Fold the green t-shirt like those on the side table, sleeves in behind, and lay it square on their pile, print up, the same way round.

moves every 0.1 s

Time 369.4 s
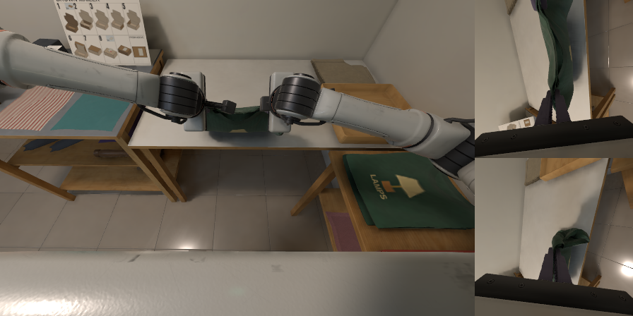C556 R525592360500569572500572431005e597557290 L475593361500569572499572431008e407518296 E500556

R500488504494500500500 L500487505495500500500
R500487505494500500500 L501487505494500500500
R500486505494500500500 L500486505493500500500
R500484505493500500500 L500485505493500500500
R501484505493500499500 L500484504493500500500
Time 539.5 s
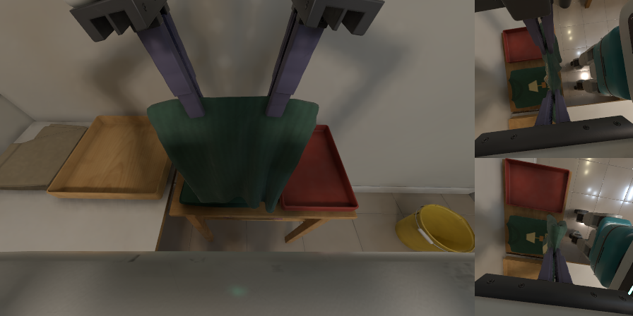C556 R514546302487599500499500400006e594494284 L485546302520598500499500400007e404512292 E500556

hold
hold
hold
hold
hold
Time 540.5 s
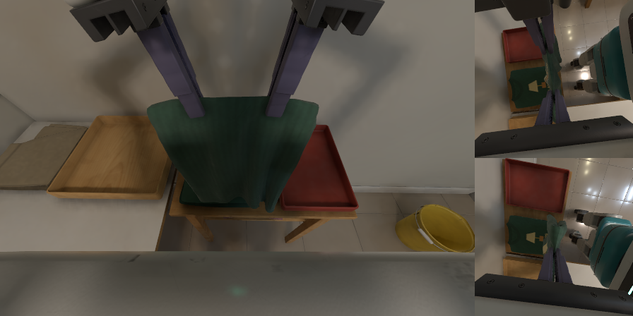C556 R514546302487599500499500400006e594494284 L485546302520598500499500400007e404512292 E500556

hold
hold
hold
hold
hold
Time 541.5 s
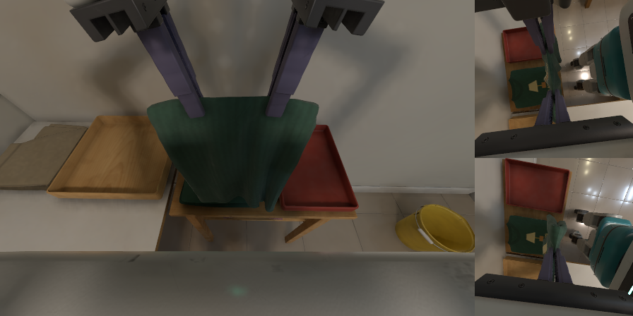C556 R514546302487599500499500400006e594494284 L485546302520598500499500400007e404512292 E500556

hold
hold
hold
hold
hold
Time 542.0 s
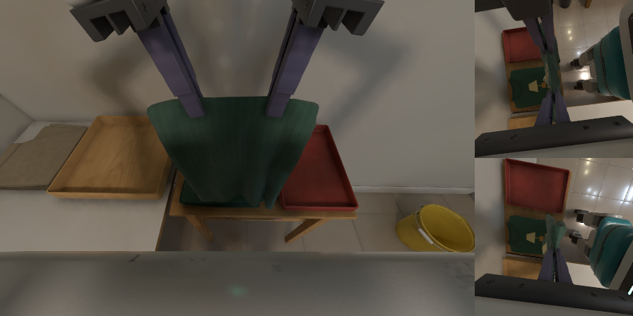C556 R514546302487599500499500400006e594494284 L485546302520598500499500400007e404512292 E500556

hold
hold
hold
hold
hold
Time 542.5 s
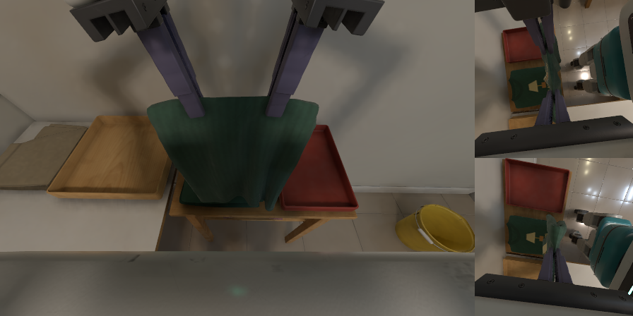C556 R514546302487599500499500400006e594494284 L485546302520598500499500400007e404512292 E500556

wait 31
R500500501 L500500501
R499500503 L499500503
R499500505501500500500 L499500505501500500500
R499500506 L499500506
R499500507501500500500 L499499507501500500500
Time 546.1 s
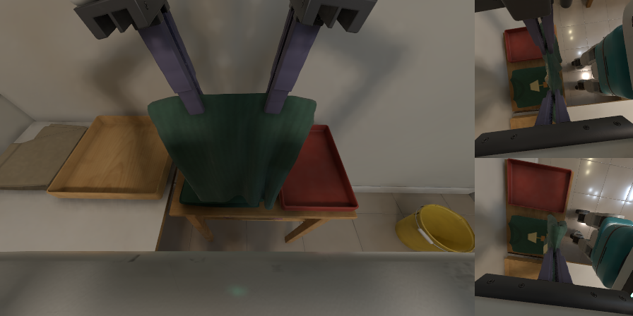C556 R513546304487599501500501400006e593494285 L484546304520598501500501400007e404512293 E500556

R498500509501500500500 L498499508501500500500
R498500511502500500500 L498500510502500500500
R498500512502500500500 L497500511502500500500e497496497
R498499513502500500500 L497499512502500500500e498492496
R497499513502500500500 L497499513502500500500e497493496
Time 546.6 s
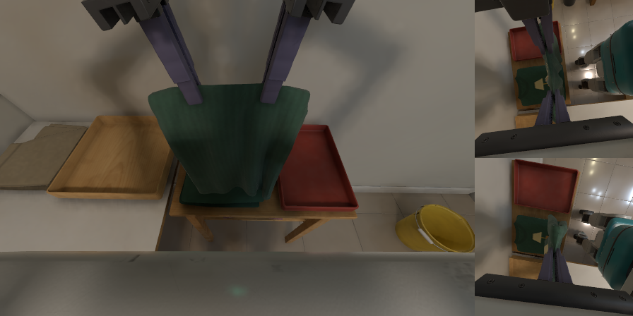C556 R512546311487599504500504400006e591495286 L483546310520598504500504400007e403511292 E500556

R497500515503500500500 L497499515503499500500
R497500516503500500500 L497499516503499500500
R497500517503500500500 L497500516503500500500
R497500517503499500500 L497500517503500500500
R496499518503499500500 L496500518
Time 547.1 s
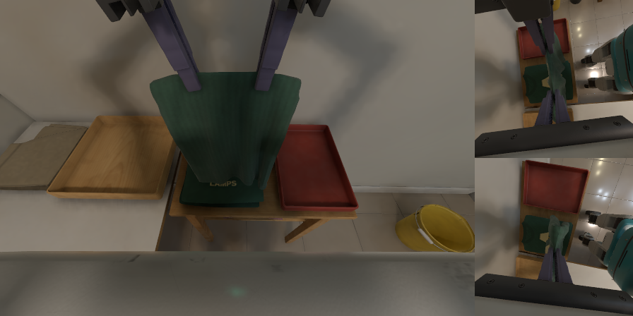C556 R510546320487599509501509400006e588496288 L481546319520598509501509400007e403511291 E500556

R496499519503500500500e493499502 L496500518503500500500
R496500520503500500500e493499502 L496500519504500500500
R496499520504499501500e493500503 L497499519503499500500
R496500520e493501503 L497499520503499500500
R497500521503500500500 L496499521504500500500
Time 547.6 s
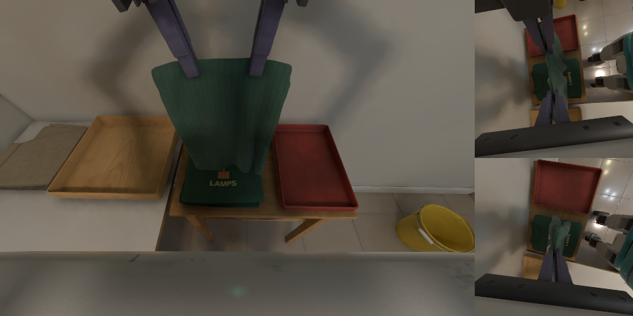C556 R508546331487598513502514401006e584496290 L479545330520597514502514401007e404511292 E500556

R496500521504500500500 L496500521504500500500
R496499521504500500500 L496500521503499500500
R496499522504500500500 L496500521503499500500
R496500522504499500500 L496499521504500500500
R495500522504499500500 L496499521504500500500
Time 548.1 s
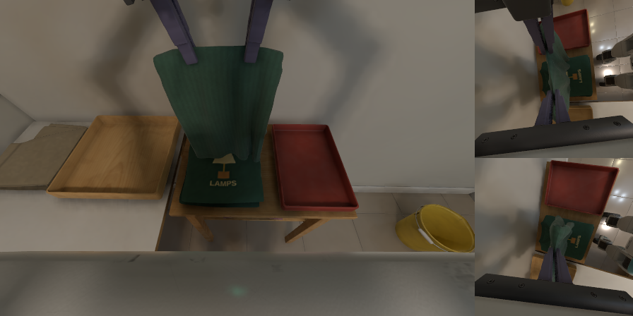C556 R506546343487597520503520402006e579497292 L477545342520596520503520402007e405512293 E500556

R496500521504500500500 L496499522504500500500
R496500522504501500500 L496500522504500500500
R496500522505500501500e492499502 L496500522505500500500
R496500521505500501500 L496500521505500500500
R496499520504500500500 L496500520504500501500
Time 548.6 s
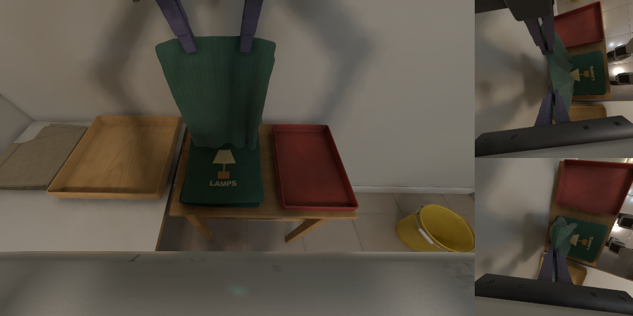C556 R504546355486595527503527404006e573498294 L475546354519594527503527404007e407513294 E500556

R496500521504500500500 L496501520504500501500
R496501521504500500500 L496501521504500500500
R497501519504500500500 L496500520504500500500
R496500518504500500500 L497500519504500500500
R497500518504501500500 L498500518504500500500
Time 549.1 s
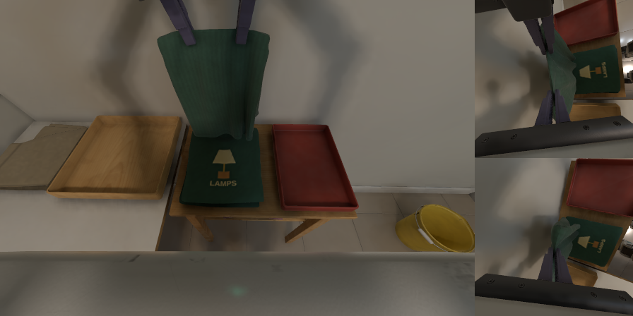C556 R502546366486594533503533406006e567500296 L473546365519592533503533406007e409513295 E500556

R497501517504500500500 L497501517503500500500
R498501516503500500500 L497501516503500500500
R498501515503500501500 L498501515504499500500
R497501514504500501500 L498502514504499500500
R498502513 L498503513503500500500
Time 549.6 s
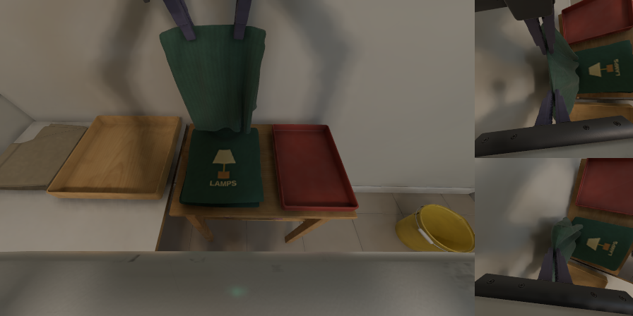C556 R500547374486591538503539408006e563502297 L472547373519590539503539408007e411514296 E500556

R498504512503500500500e493499501 L498503512503500500500
R498504511503500500500e495500501 L498503511503500500500
R499503509503500500500 L499503509
R499503508 L499503508502500500500
R500503507502500500500 L499503507502500500500
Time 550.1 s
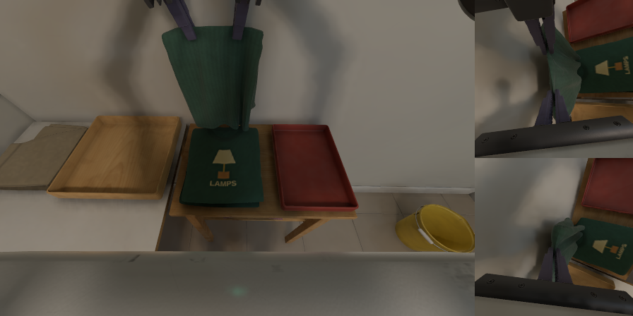C556 R500549379486590541503542409006e560504298 L471549379519589542503542409007e412516297 E500556

R499502506 L499503506502500500500
R500502505502500500500 L500502504
R500501503 L500501503501500500500
R500501502
hold
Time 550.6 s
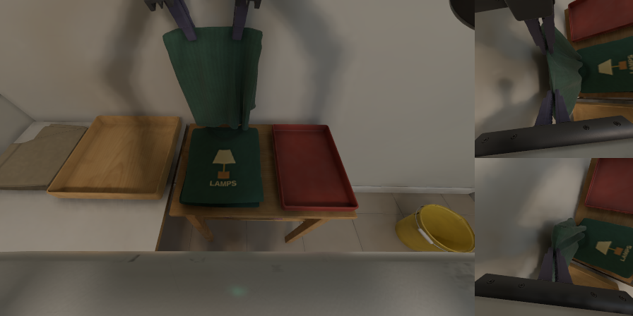C556 R500550381486589543503544410006e559505298 L471550380519588543503543410007e412516297 E500556

hold
R500499499
hold
hold
hold
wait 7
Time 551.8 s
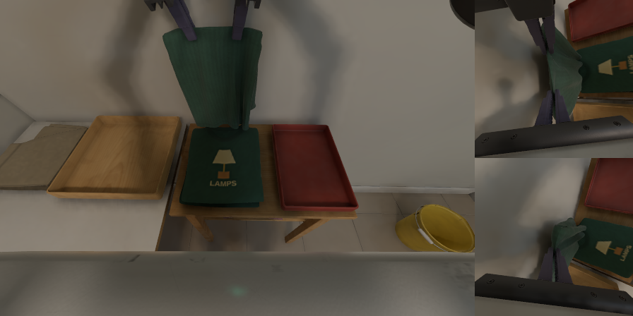C556 R500550381486589543503544410006e559505298 L471550380519588543503544410007e412516297 E500556

R501501503 L501501503
R501502506 L501502505501500500500
R501503506501500500500 L501503506
R501503505502501500500 L501504505502501500500
R502504504 L502504504
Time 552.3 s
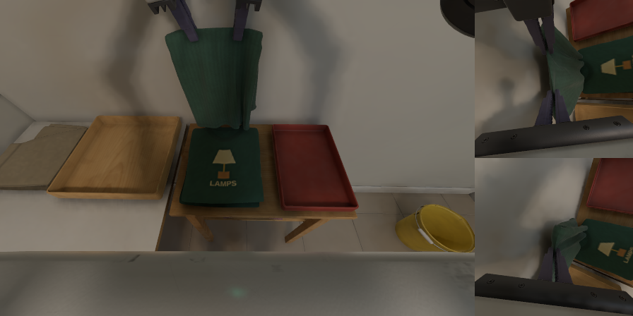C556 R500552384486589544503545411006e559506299 L471552383519587545503545411007e413517298 E500556

R501504504501500500500 L501504503
R501505503501500500500 L501505502501500501500
R500506500 L500507500
R500508498 L500508498
R501509498 L500509498
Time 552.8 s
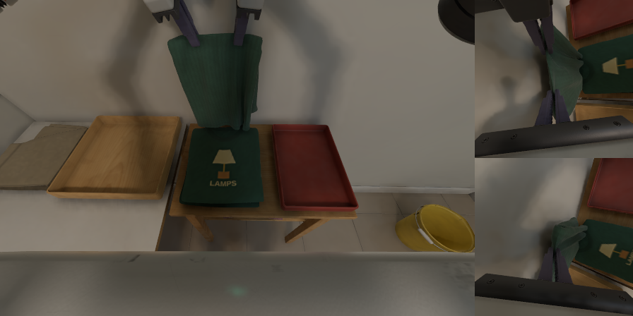C556 R500555384486588545503546411006e560508299 L472555383518587545502546411007e413519298 E500556

R501510497 L500509497499500499500
R501509496499500500500 L501509496
R501509493 L501509493499500500500
R500510490498500500500 L500510490
R500510488e508499499 L500510488499500500500
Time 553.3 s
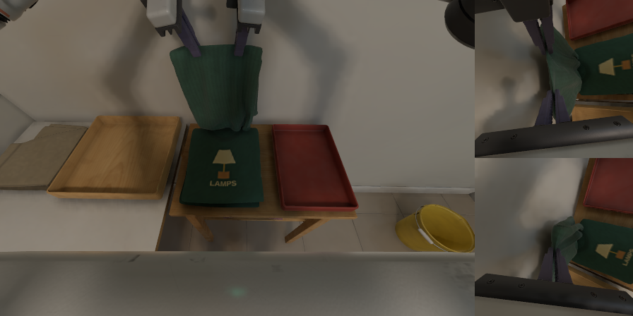C556 R501561381486589543502544410006e564509300 L472561379519588544502544410007e410521298 E500556

R500510487498500500500e510498498 L500511487498500500500
R501510485e512499499 L500511485498500500500
R500512484498500500500e511500499 L501511484498500500500
R500512485498500500500 L500512485498500500500
R500512485498500500500 L500513485498500500500
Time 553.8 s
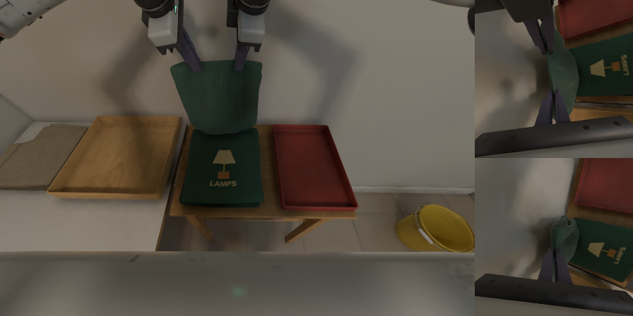C556 R501567372486590540503541409006e569509299 L472568371519589541503541409007e405524296 E500556

R501513485 L500513485
R500513484498500500500 L500513484498500500500
R500514484 L500514483
R500514484498500500500 L500514483498500500500
R500514483 L500514484498500500500e493502496
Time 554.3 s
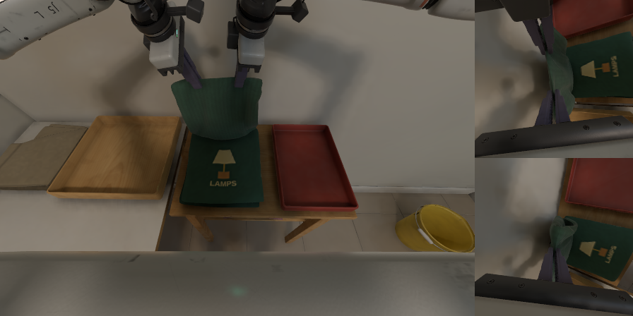C556 R501575364486592538502538408006e574511299 L472575362518591538503538408007e400527293 E500556

R501515483498500500500 L500514484
R501515483e506500499 L501514484499501500500
R500514484498500500500 L500514484498500500500
R500514484 L500515483498500500500
R501515484 L500515483
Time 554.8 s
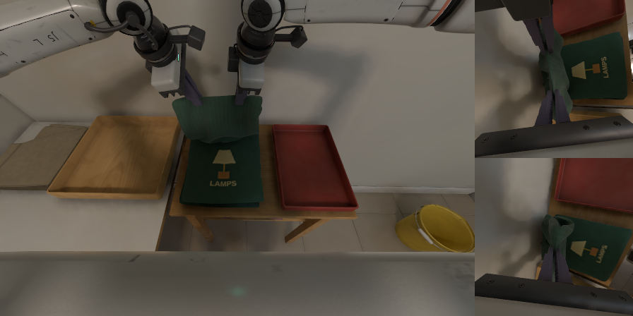C556 R501583354486593535502536407006e578512299 L472583353518592536503536407007e396530291 E500556

R500515484499500500500 L501515484499500500500
R500515484 L500515484
R500515483498500500500 L500515484499500500500
R501515483 L501515484498500499500
R501515484 L501515484
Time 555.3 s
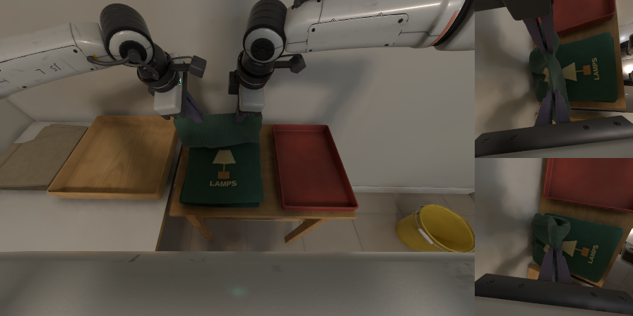C556 R501591345486593533502534406006e580514299 L472592345519592534503534406007e393534289 E500556

R501515484499500500500e501502500 L500514484499500500500
R500514484498500500500e501501500 L500514484
R500514484 L500515484499501500500
R501515485 L501515484
R501515485 L501515485499500500500
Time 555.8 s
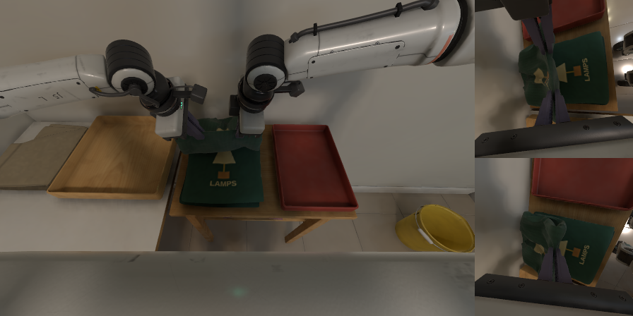C556 R502599338486594532502533405006e582516299 L473599337519592533502533406007e390537286 E500556

R501514485 L501514485
R500514485 L500514485
R500514485 L500514485
R500514485 L500514486
R500514485 L501514486
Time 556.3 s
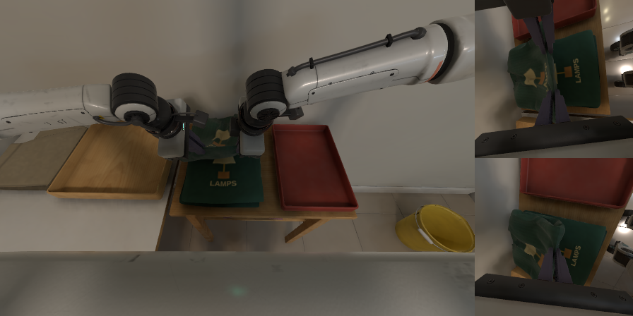C556 R502607329486594532502532405006e582519299 L473608328519593532503532405007e388541284 E500556

R500514486 L501514485
R501513487 L501513486
R501513486e497503501 L501513487
R501513487 L500512487
R500511487 L500512487e499504498
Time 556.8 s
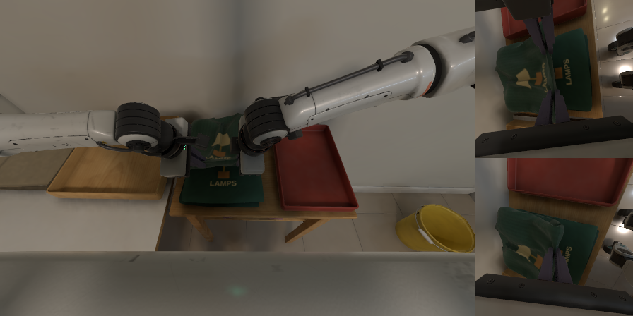C556 R502614321486594532502533405006e581522300 L473615320519593532503532405007e387545283 E500556

R500511488 L501511488e500503499
R501511488 L501511488e500504499
R501511489 L500511488
R500510489 L500510489
R500509490 L500509490501500500500
